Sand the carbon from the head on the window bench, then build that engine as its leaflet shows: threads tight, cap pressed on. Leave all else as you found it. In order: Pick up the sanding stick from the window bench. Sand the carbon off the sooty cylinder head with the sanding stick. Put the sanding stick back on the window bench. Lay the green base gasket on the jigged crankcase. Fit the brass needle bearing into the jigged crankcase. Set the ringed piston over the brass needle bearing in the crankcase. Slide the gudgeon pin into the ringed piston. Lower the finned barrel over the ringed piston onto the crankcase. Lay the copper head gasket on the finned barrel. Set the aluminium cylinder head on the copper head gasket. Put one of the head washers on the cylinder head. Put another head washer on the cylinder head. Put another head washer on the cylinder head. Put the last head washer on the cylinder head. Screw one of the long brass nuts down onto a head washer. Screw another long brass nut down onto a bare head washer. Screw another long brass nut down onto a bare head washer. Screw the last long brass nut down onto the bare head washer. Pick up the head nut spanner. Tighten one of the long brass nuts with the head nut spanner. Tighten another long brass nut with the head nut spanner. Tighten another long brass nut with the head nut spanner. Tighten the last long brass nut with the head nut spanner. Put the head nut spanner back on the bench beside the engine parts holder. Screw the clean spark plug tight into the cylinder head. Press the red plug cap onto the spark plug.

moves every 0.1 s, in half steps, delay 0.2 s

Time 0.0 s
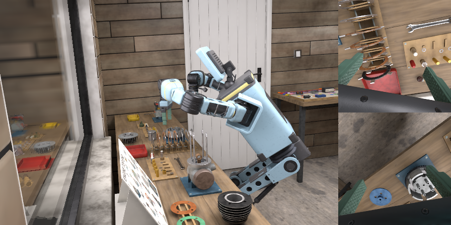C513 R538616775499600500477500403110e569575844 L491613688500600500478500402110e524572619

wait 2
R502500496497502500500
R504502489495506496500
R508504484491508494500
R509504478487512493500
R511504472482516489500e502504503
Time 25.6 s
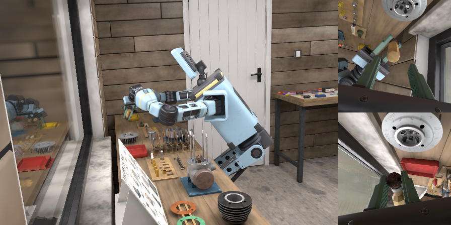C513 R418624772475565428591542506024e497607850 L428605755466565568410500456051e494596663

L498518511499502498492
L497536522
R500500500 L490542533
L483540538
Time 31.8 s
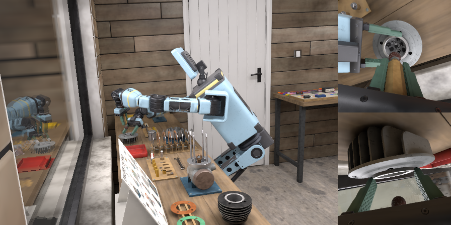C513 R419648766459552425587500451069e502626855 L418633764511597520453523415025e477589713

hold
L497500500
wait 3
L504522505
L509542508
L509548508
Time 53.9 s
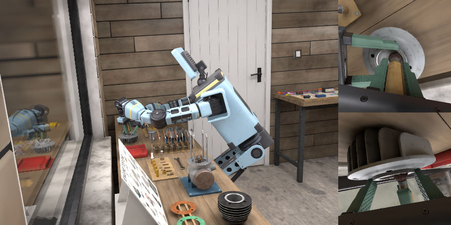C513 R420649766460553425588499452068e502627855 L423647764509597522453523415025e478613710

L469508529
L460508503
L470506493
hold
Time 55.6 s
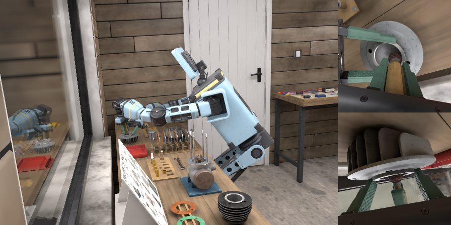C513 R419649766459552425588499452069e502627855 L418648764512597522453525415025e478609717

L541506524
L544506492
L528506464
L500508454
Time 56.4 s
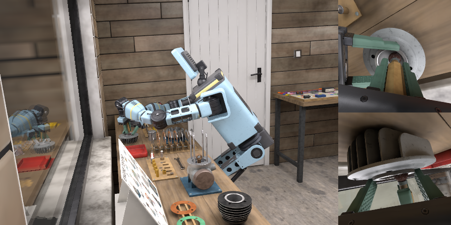C513 R419649766459552425588500452069e502627855 L421648763510597522453524415025e478613712

L508508547
L533506533
L547508502
L537508477
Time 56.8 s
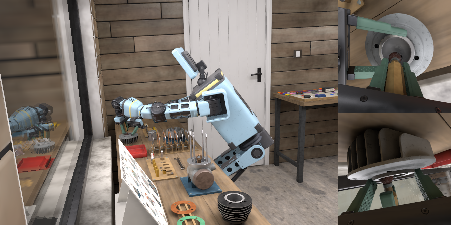C513 R419649766459552425588500452069e502627855 L417648769512597519453523415025e478607723

L513508455
L483508458
L454508480
L452510506
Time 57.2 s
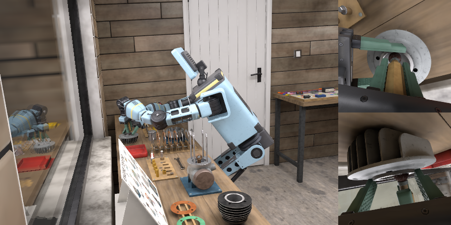C513 R419649766459552425588500452069e502627855 L423648765509598520453522415025e479615711

L468508537
L494506548
L526506541
L542508516
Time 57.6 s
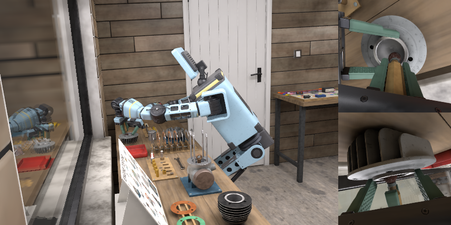C513 R419649766459552425588500452069e502627855 L416648766512597521453524415025e478607722

L543506484
L525506463
L490508454
L467508470
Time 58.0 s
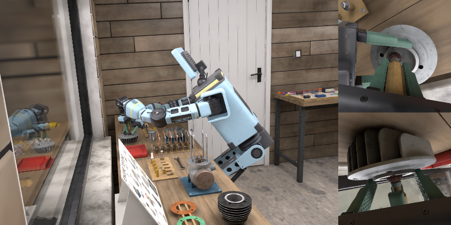C513 R419649766459552425588500452069e502627855 L423648768509598519453521414025e478614715

L449508496
L458508524
L485506547
L514506545
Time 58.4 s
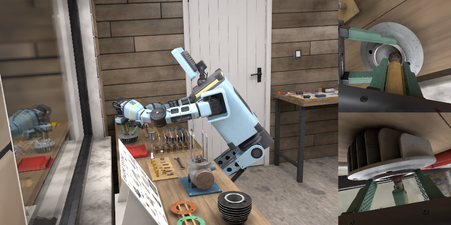C513 R419649766459552425588500452069e502627855 L418648763512597522453525415025e478610717

L539506528
L545506496
L533506467
L506508455
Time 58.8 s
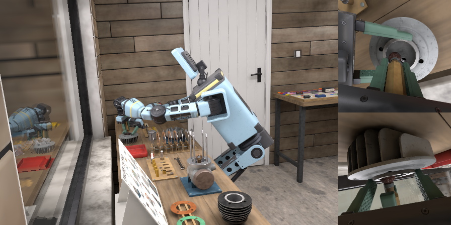C513 R419649766459552425588500452069e502627855 L420648770510598518453521414025e478611721

L474510459
L455508484
L453508518
L473508533
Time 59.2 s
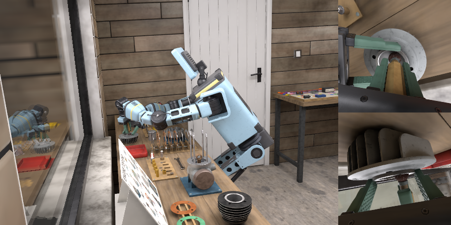C513 R419649766459552425588500452069e502627855 L421648763510597522453524415025e478615713

L506508538
L519506531
R501528502 L513504517
hold
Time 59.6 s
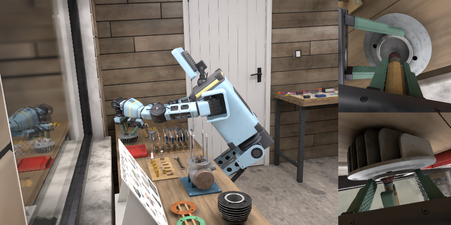C513 R419649766459552425588500452069e502627855 L417648768511597519453523415025e478608723

hold
L502506503
L514506495
L525506483502502496500
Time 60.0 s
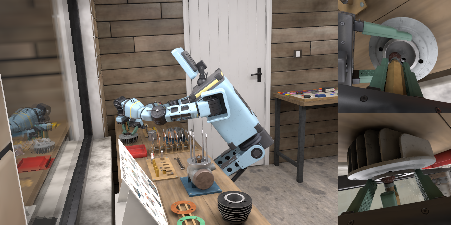C513 R419649766459552425588500452069e502627855 L419648769510598519453522414025e478610722

L513504475
R500528503 L495504476
L481506492
L476506508
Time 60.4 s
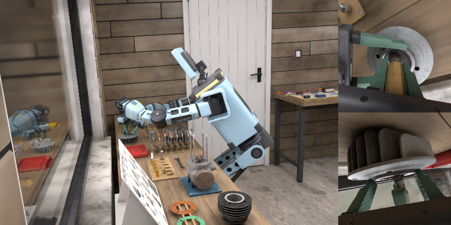C513 R419649766459552425588500452069e502627855 L422648766511597520453523415025e478615716

L487504520
L505506524
L517506512
L521506494
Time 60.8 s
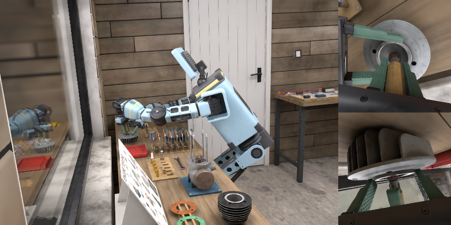C513 R419649766459552425588500452069e502627855 L419649767512597520453523415025e478611720

L510508480
L493508478
L480510490
L476508505
